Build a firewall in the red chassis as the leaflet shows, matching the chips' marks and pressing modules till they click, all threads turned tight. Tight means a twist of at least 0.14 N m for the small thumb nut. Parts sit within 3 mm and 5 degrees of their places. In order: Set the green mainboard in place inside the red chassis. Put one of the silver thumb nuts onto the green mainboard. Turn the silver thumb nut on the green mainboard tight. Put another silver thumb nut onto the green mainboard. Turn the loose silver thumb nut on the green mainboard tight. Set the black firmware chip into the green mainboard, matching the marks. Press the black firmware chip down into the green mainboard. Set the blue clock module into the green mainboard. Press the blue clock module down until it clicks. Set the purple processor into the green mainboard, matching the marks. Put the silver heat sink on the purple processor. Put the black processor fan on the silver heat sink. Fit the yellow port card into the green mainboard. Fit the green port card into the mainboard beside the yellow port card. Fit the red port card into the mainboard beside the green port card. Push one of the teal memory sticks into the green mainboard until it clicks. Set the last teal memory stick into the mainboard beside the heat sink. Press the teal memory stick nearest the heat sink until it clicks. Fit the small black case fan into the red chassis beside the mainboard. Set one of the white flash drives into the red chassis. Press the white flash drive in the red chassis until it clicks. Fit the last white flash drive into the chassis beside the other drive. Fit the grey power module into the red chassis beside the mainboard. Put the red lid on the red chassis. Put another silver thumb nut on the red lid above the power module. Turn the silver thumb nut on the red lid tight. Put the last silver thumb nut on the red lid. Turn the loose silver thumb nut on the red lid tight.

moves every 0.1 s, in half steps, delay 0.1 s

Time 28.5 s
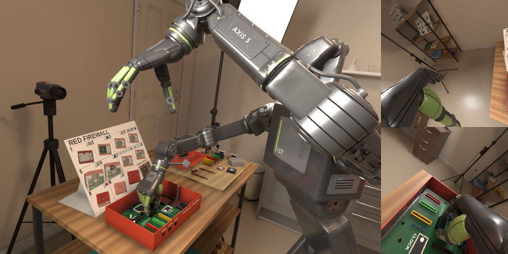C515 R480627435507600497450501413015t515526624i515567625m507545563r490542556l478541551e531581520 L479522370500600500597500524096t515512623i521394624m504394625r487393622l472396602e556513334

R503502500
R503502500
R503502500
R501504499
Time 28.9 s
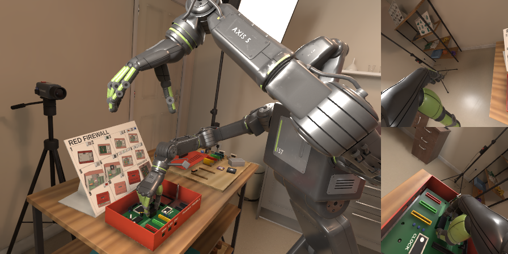C515 R480628435507600497449501414015t515526624i515567625m507545563r490542556l478541551e531581520 L479522370500600500597500524096t515512623i521394624m504394625r487393622l472396602e556513334

R501504499
R503506500
R501506501
R503506500
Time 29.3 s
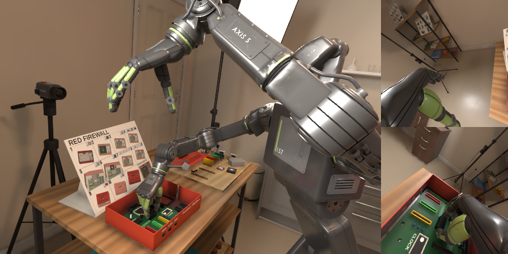C515 R479630435507600497449501414015t515526624i515567625m507545563r490542556l478541551e532582519 L479522370500600500597500524096t515512623i521394624m504394625r487393622l472396602e556513334

R503506500
R503508500
hold
R503500500
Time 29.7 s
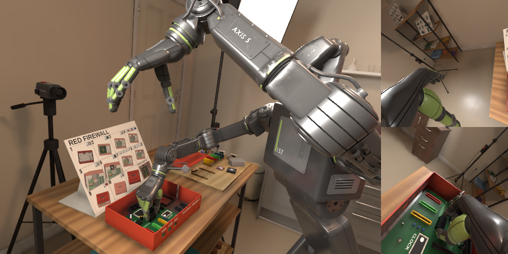C515 R480632435507600497449501414015t515526624i515567625m507545563r490542556l478541551e532583519 L479522370500600500597500524096t515512623i521394624m504394625r487393622l472396602e556513334

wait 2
Rt501516496i502485496
Rt500505499i501495499
Rt500499500i500501500
Rt500497500i500503500
Rt500495500i500505500
Rt500494500i500505500m500499505r500500503l500500503
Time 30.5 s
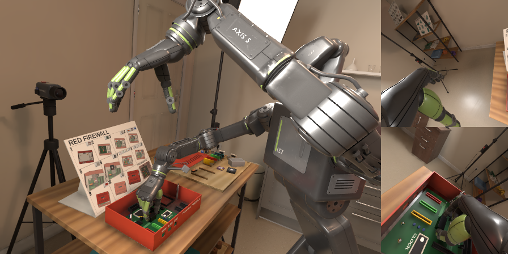C515 R480632435507600497449501414020t515523625i515571625m507545563r490542556l478541551e532583519 L479522370500600500597500524096t515512623i521394624m504394625r487393622l472396602e556513334

Rt500496500i500503500m500499506r500499504l500499503
R501498499t500499500m499500506r500498507l501498506
R501496499i500499500m499500506r500499504l500499504
R501484499m500500505r500500504l500500503
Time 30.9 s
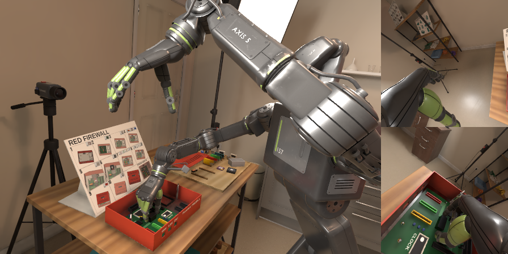C515 R480633435507600497449501414024t515520625i515574625m506544570r490541562l478539556e532583519 L479522370500600500597500524096t515512623i521394624m504394625r487393622l472396602e556513334

R503470500m500499504r500500502l500500502
R503456500m500500502r500500502
R503446500r500500502
R501442499m500500501r500500502l501500501
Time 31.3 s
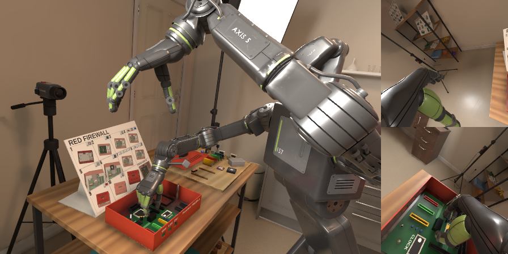C515 R480624435507600497449501414023t515520625i515573625m506543574r490541565l478539558e531580520 L479522370500600500597500524096t515512623i521394624m504394625r487393622l472396602e556513334

R501450499l501500501
R503468500r500499501
Rl500500501
hold
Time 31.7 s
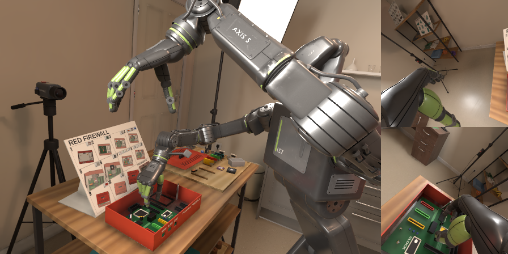C515 R480617435507600497449501414023t515520625i515573625m506543574r490540566l478539560e529578521 L479522370500600500597500524096t515512623i521394624m504394625r487393622l472396602e556513334

hold
R501498499t500499500i500502501m500500501
Rt500492501i501510501m499501511
Rt500481501i502520501m498513533
Rt500473499i504524499m499543547
Rt500475498i507521498m499557539
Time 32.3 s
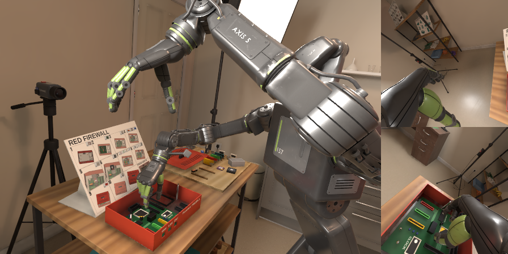C515 R480617435507600497449501414045t515508626i516588627m505547597r490540566l478539560e529578520 L479522370500600500597500524096t515512623i521394624m504394625r487393622l472396602e556513334

Ri507513497m502545518
Rm502526502
Ri502502499m501511499
hold
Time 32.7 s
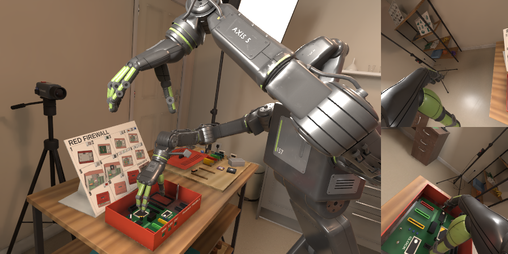C515 R480617435507600497449501414096t515488623i524605624m506602625r490540566l478539560e529578520 L479522370500600500597500524096t515512623i521394624m504394625r487393622l472396602e556513334

Rm500503500
hold
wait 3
R507480510t500516501i500483501m500488500
R515462522500504500500
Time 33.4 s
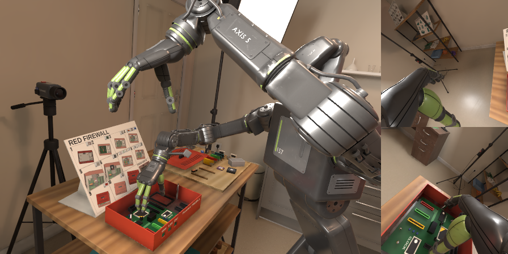C515 R480617435507600497449501414096t515488623i524605624m506606625r490540566l478539560e530577521 L479522370500600500597500524096t515512623i521394624m504394625r487393622l472396602e556513334

R527458544499512499500t500514501i500485501m500488500e516472548
R542466566500516497500t500511500i500487500m500488500
R553476587501522499500t500513500i500487500m500488500
R556482598501526499500t500513500i500488500m500488500
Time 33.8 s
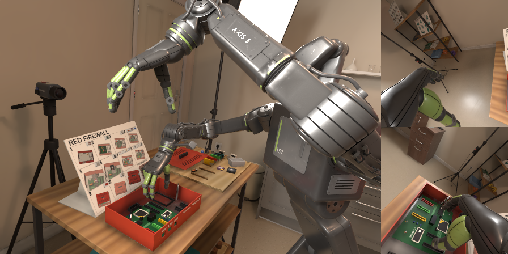C515 R486610446507600496441501419064t515507625i524583625m506589625r490540566l478539560e537571536 L479522370500600500597500524096t515512623i521394624m504394625r487393622l472396602e556513334

R556490604501530496500t500511500i500489500m500488500
R553496604501532496500t500509500i500495500m500488500
R549498606500536497500t500507500i500495500m500490500
R543498606501540499500t500503499i500497499m500498499r500500499
